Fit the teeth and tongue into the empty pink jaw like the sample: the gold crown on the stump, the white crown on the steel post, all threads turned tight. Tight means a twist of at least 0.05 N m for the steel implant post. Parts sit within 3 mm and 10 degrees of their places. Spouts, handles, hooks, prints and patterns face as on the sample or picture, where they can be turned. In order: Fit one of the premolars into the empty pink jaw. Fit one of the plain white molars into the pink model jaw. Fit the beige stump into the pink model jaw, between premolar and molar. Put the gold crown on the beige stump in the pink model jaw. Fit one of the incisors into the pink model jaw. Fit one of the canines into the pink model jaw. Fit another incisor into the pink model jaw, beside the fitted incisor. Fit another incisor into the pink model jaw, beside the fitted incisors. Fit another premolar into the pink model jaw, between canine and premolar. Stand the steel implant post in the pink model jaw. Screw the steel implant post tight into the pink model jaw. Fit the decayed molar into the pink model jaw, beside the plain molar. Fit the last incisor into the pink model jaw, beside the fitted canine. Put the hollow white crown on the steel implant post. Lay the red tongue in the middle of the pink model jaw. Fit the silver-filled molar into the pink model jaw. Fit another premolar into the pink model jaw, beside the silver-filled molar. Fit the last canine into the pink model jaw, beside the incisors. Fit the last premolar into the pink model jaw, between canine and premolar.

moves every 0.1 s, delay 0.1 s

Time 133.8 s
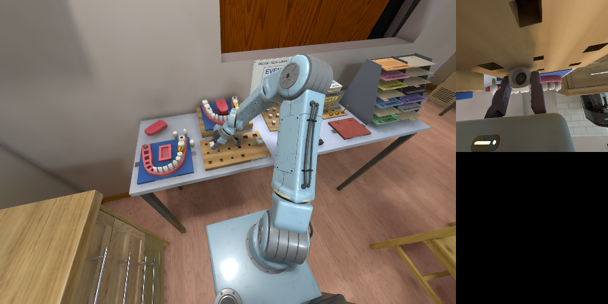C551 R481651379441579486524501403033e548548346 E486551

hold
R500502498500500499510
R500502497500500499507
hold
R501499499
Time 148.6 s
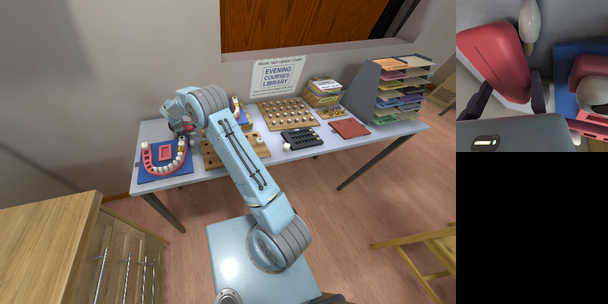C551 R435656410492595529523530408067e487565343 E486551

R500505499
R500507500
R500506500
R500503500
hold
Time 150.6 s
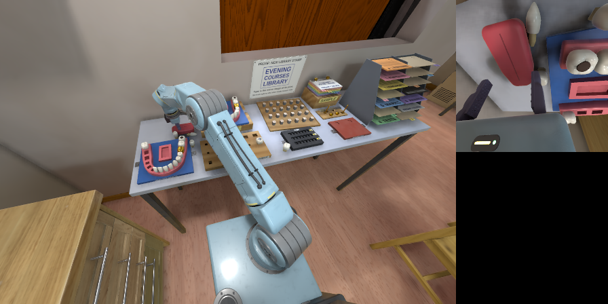C551 R436646409505600508525506403072e485571346 E486551

R501507499
R501502500499500499500
hold
hold
R500503501
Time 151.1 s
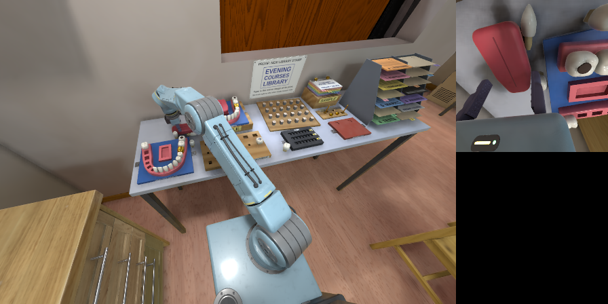C551 R436649408509600502524500403072e483576348 E486551

R499506502500501501500
R499511501
R500513500
R500514500
R500513501
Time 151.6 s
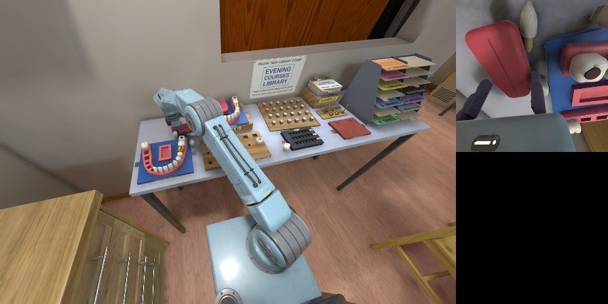C551 R435653409508600502523500403072e483578349 E486551

R500510501
R500506501
R499502501
hold
hold
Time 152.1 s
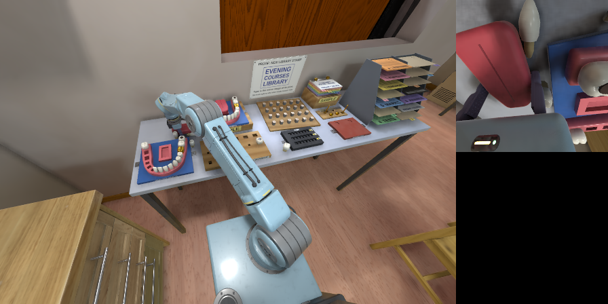C551 R435657409508600502523500403072e483580350 E486551

R500499500500499500488
hold
R500500500500500500500
hold
hold
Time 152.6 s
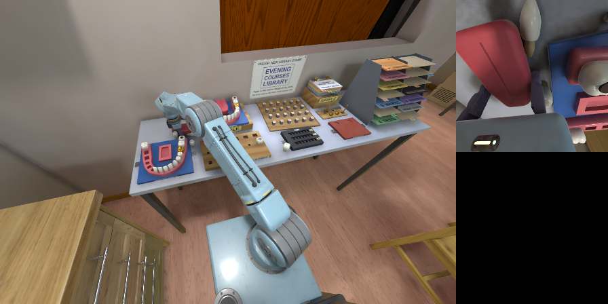C551 R435657409508600502524500403066e483580350 E486551

R500500500500500500491
hold
hold
R500490500
R501479499
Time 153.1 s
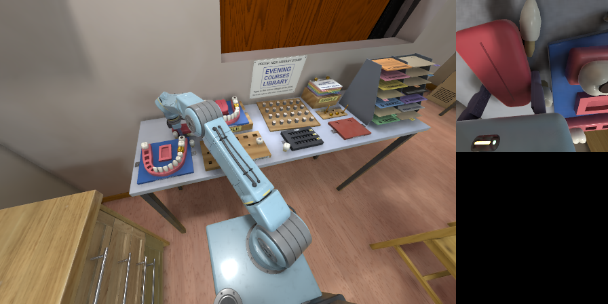C551 R435657409508600502524500403066e483580350 E486551

R501468496500496500500
R501464491500490500500
R500466483499481501500
R501474476499473501500
R501485473499469501500
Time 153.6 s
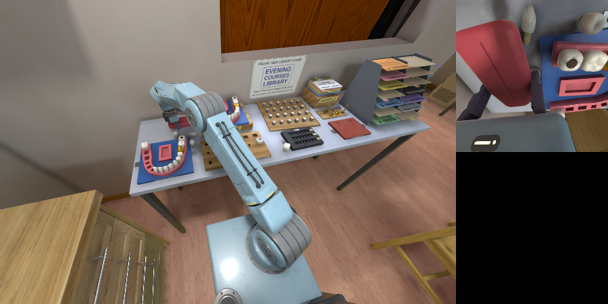C551 R435642405507600502539499408066e486570345 E486551

R500493472499468501500
R499499474500469501500
R498502475500468501500
R497504475500468500500
R497506476500469500500
